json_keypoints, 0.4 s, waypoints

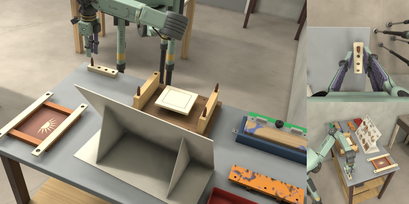R 409 -272 98, 1 0 -100, -88 48 0, 27. Base. Camera 1633 -150 792, -78 11 -62, 9 99 6
{"arm": {"points": [408.2, -272.4, 218.1, 429.4, -283.1, 98.2, 388.3, -260.7, 98.1]}, "base": [0.0, 0.0, 0.000]}

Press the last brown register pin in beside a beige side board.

{"arm": {"points": [408.2, -272.1, 170.2, 429.4, -282.8, 50.3, 388.3, -260.4, 50.1]}, "base": [-0.2, 0.0, 0.000]}
